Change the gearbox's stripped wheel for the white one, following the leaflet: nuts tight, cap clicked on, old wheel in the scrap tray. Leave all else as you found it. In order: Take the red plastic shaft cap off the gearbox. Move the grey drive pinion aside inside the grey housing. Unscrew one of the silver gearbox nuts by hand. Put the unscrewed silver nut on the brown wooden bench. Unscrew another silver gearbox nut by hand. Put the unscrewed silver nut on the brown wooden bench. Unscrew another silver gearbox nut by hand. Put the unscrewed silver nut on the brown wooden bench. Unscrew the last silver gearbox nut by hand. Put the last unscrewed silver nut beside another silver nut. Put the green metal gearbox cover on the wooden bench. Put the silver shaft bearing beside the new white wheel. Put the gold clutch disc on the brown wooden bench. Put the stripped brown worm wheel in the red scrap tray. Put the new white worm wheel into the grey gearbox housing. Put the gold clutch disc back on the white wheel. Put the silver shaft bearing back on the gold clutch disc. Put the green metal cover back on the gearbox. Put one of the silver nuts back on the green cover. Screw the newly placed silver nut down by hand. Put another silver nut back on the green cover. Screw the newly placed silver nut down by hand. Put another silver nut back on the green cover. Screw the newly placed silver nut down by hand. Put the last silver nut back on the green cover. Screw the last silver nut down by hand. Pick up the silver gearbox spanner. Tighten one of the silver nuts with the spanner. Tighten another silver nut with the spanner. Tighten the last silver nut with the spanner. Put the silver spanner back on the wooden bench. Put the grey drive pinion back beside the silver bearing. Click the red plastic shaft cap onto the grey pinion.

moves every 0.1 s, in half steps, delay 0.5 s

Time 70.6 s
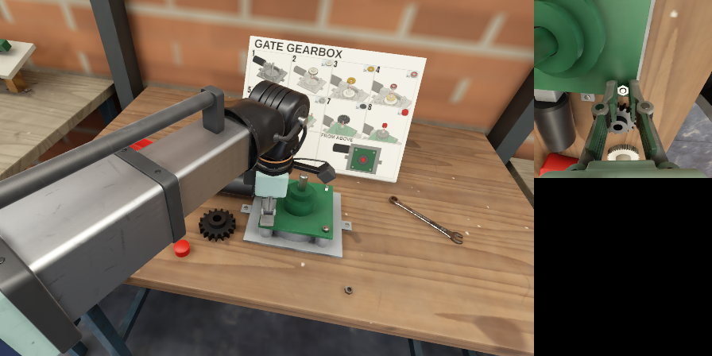C543 R509617341500600500521500402012e495559321

R500500500499342498500
R500500500500342500500
R500498500500342500500
R500498500500342500500
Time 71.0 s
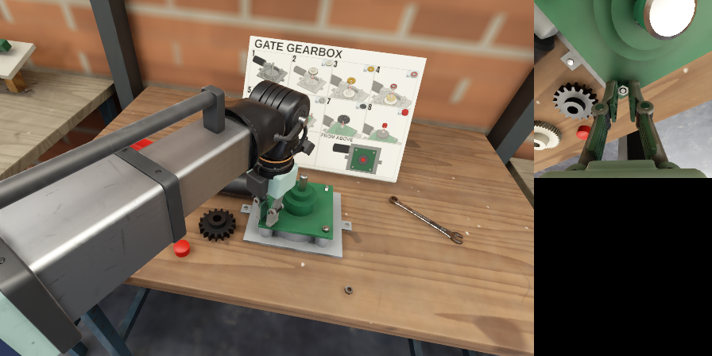C543 R509617341500600500593500463012e495559321

R500498500500342500500
R500498500500342500500
R500498500500342500500
R500498500500342500500
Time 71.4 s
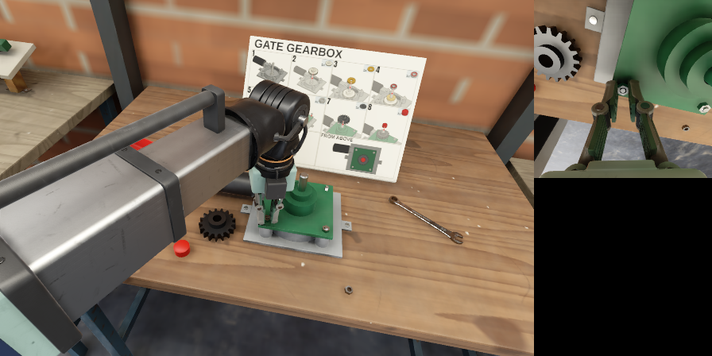C543 R509617341500600500588500547012e495559321

R500498500502342499500
R500498500500368500500
R500500500500414500500
R500500500500458500510
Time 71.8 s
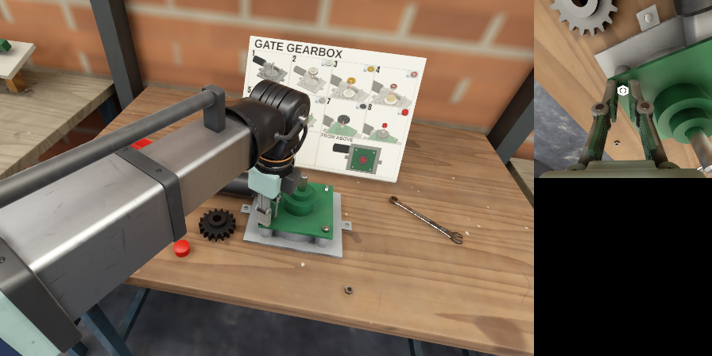C543 R509617341500600500531500595012e495559321

R500500500500484500509
hold
hold
hold
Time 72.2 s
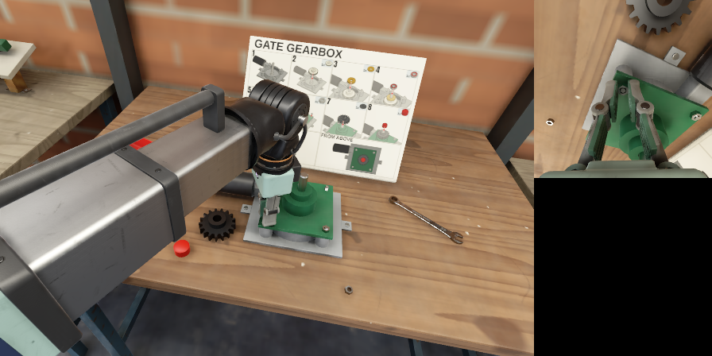C543 R509617341500600500458500591012e495559321

hold
R500500500500526500500
R500500500500572500500
R500500500500616500500
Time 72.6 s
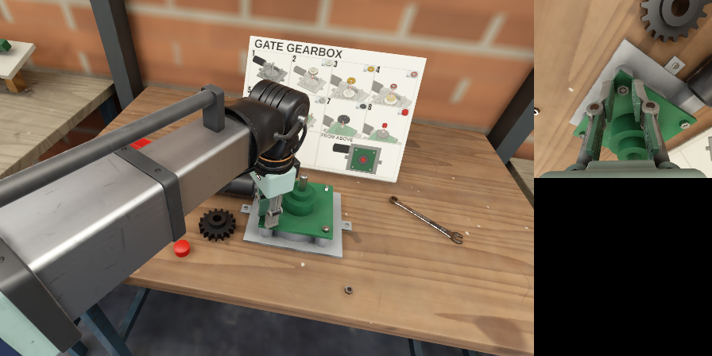C543 R509617341500600500452500588022e495559321

R500500500500644500500
R500500500500654500500
R500500500500656500500
R500500500500658500500
R500500500500658500500
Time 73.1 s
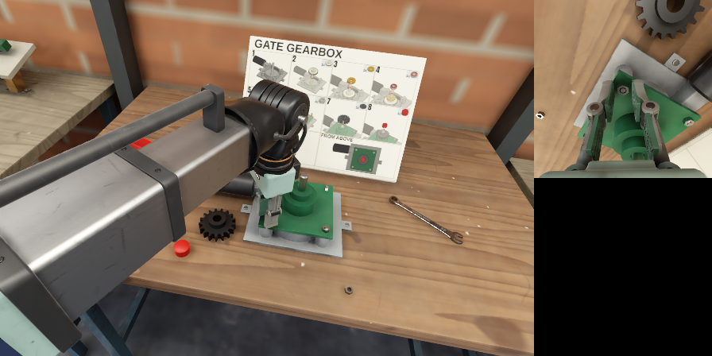C543 R509617341500600500480500598022e495559321

R500500500500658500500
R500500500500658500500
R500500500500658500500
R500500500500658500500
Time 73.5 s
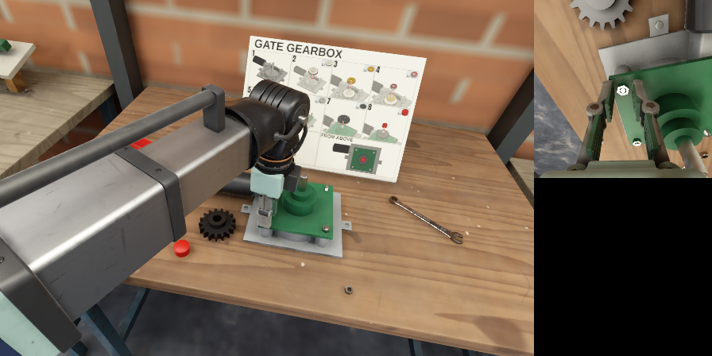C543 R509617341500600500560500580022e495559321

R500500500500658500500
R500500500500658500500
R500500500500658500500
R500500500500658500500
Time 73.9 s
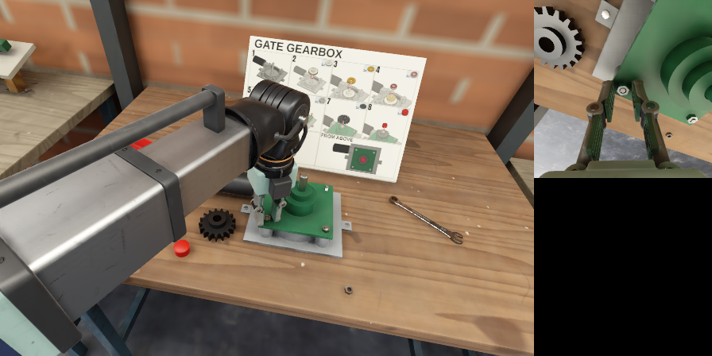C543 R509617341500600500600500505022e495559321

R500500500500658500500
R500500500500658500500
R500500500500658500500
R500500500500658500500
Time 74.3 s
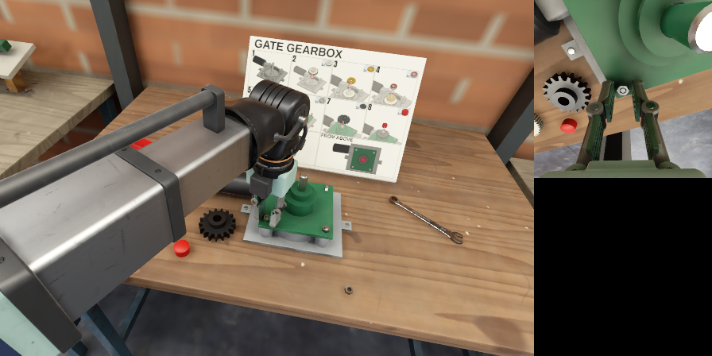C543 R509617341500600500576500434022e495559321

R500500500500658500500
R500500500500658500500
R500500500500658500500
R500500500500658500500
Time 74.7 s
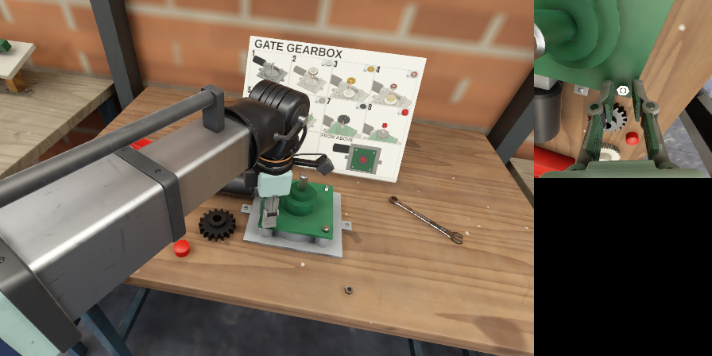C543 R509617341500600500487500401022e495559321

R500500500500632500500
R500500500500586500500
hold
hold
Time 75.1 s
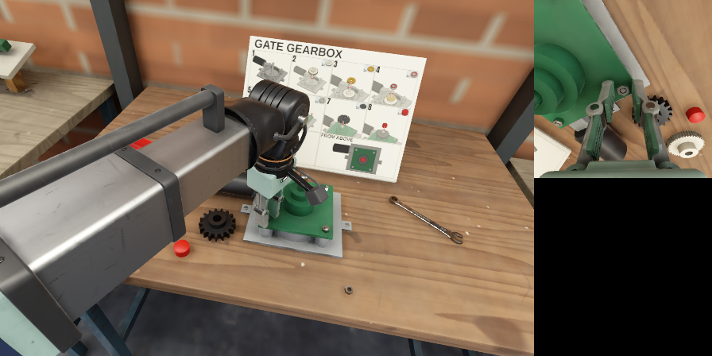C543 R509617341500600500416500446022e495559321

hold
hold
R500500500500500500479
hold
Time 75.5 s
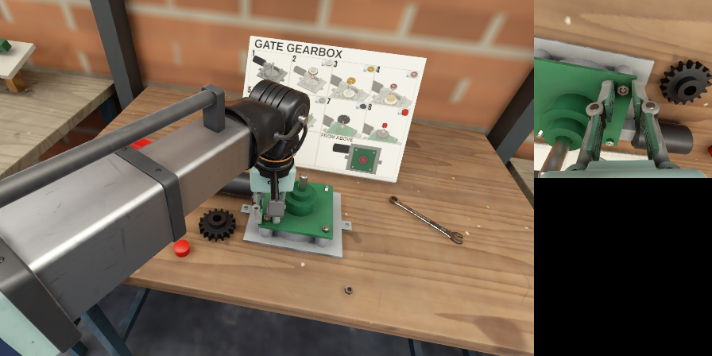C543 R509617341500600500400500500022e495559321

hold
hold
hold
hold
R500500500500492500500
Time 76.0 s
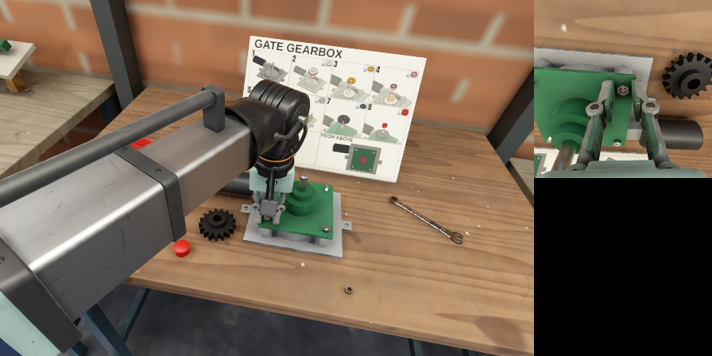C543 R509617341500600500400500502022e495559321

R500500500500452500500
R500500500500404500500
R500500500500368500500
R500500500500352500500
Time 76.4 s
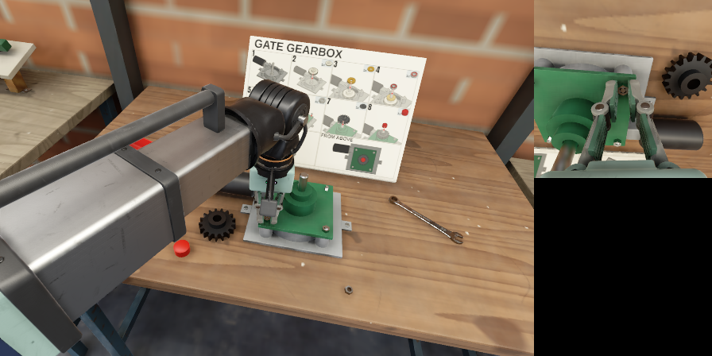C543 R509617341500600500400500502012e495559321

R500500500500346500500
R500500500500342500500
R500500500500342500500
R500500500500342500500
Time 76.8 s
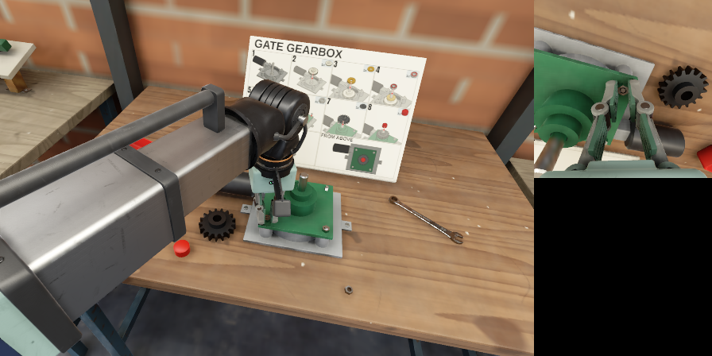C543 R509617341500600500407500463012e495559321

R500500500500342500500
R500500500500342500500
R500500500500342500500
R500500500500342500500
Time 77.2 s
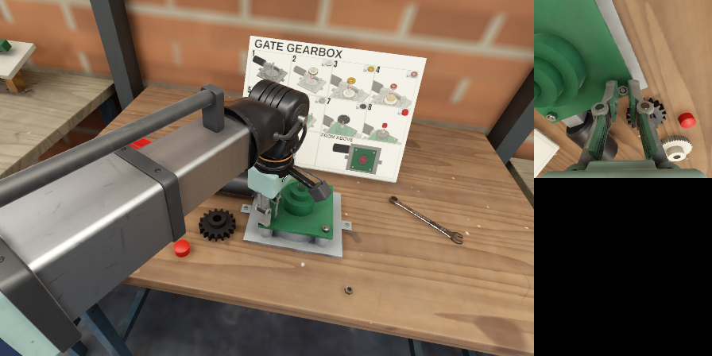C543 R509617341500600500478500403012e495559321

R500500500500342500500
R500498500500342500500
R500498500500342500500
R500498500500342500500
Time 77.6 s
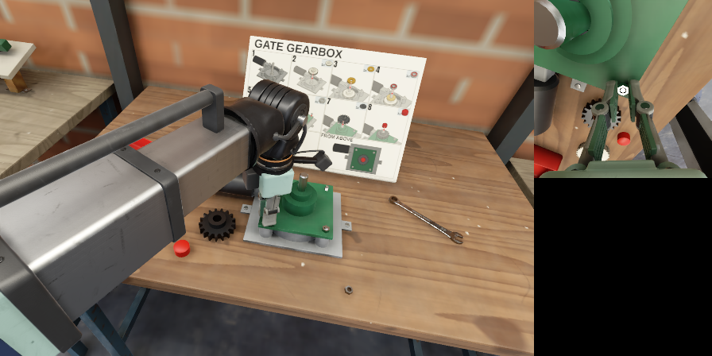C543 R509617341500600500560500420012e495559321

R500498500500342500500
R500498500500342500500
R500498500500342500500
R500498500500342500500
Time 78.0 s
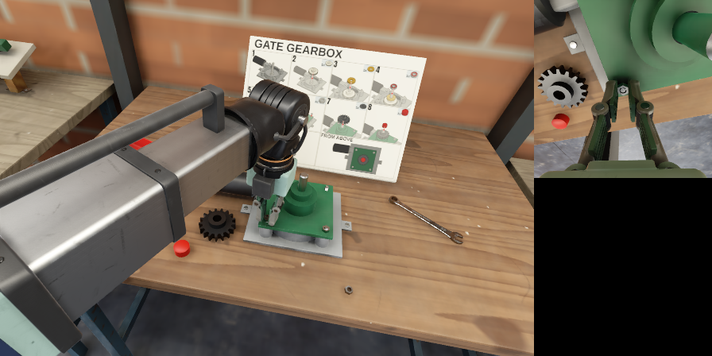C543 R509617341500600500599500484012e495559321

R500498500500342500500
R500498500502342499500
R500498500502342499500
R500498500500350500500
